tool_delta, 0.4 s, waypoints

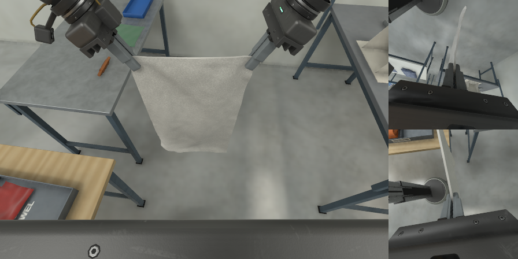R 124 273 342, -43 90 0, -1 0 100, 3. L -130 273 340, 48 88 0, -1 0 100, 3. Base. Head 0 58. Camera 820, 0 85 53, 100 0 0

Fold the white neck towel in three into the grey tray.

R502500500500500500497 L501500499500500500497 B521502632
